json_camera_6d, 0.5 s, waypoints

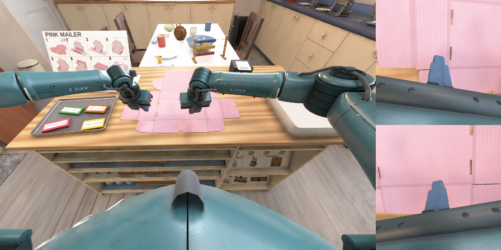R 15 -62 613, -12 33 94, 98 -10 16, 0. L -188 -74 625, 11 33 94, 98 11 -15, 0. Base. Head 0 48. Camera 1272, 0 -67 -74
{"right": {"position": [0.015, -0.062, 0.613], "rotation": [-0.148, -0.937, 0.315, 0.982, -0.101, 0.160], "gripper": 0.000}, "left": {"position": [-0.188, -0.074, 0.625], "rotation": [0.156, -0.939, 0.308, 0.982, 0.114, -0.150], "gripper": 0.000}, "base": [0.000, 0.000, 0.000], "head": [-0.001, 0.839]}

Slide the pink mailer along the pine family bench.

{"right": {"position": [0.009, -0.062, 0.613], "rotation": [-0.189, -0.934, 0.301, 0.979, -0.156, 0.131], "gripper": 0.000}, "left": {"position": [-0.189, -0.075, 0.626], "rotation": [0.196, -0.930, 0.311, 0.978, 0.161, -0.135], "gripper": 0.000}, "base": [0.000, 0.000, 0.000], "head": [-0.001, 0.839]}
